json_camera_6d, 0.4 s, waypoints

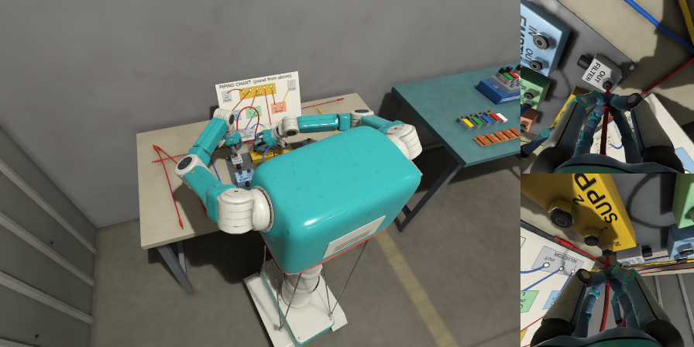R -15 -133 1356, -67 32 67, -66 15 -73, 1, tips 0 -2 120, 6 0 123, 0 12 121, -12 0 121. L -118 -115 1338, 13 51 85, -98 18 4, 4, tips 0 7 122, 8 0 122, 0 -10 123, -10 0 122. Base. Camera 1075, 1 -62 -79
{"right": {"position": [-0.015, -0.133, 1.356], "rotation": [0.337, 0.935, -0.109, -0.662, 0.153, -0.734], "gripper": 0.001, "thumb": [0.000, -0.002, 0.120], "index": [0.006, 0.000, 0.123], "middle": [0.000, 0.012, 0.121], "ring": [-0.012, 0.000, 0.121]}, "left": {"position": [-0.118, -0.115, 1.338], "rotation": [0.134, 0.842, -0.523, -0.982, 0.182, 0.041], "gripper": 0.004, "thumb": [0.000, 0.007, 0.122], "index": [0.008, 0.000, 0.122], "middle": [0.000, -0.010, 0.123], "ring": [-0.010, 0.000, 0.122]}, "base": [0.000, 0.000, 0.000]}

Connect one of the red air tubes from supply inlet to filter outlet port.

{"right": {"position": [-0.015, -0.126, 1.364], "rotation": [0.337, 0.935, -0.108, -0.662, 0.154, -0.734], "gripper": 0.000, "thumb": [0.000, 0.012, 0.110], "index": [-0.022, 0.000, 0.101], "middle": [0.000, -0.012, 0.104], "ring": [0.009, 0.000, 0.107]}, "left": {"position": [-0.118, -0.108, 1.345], "rotation": [0.133, 0.842, -0.522, -0.983, 0.181, 0.041], "gripper": 0.000, "thumb": [-0.001, -0.017, 0.104], "index": [-0.025, -0.001, 0.091], "middle": [-0.002, 0.028, 0.085], "ring": [0.026, -0.001, 0.088]}, "base": [0.000, 0.000, 0.000]}
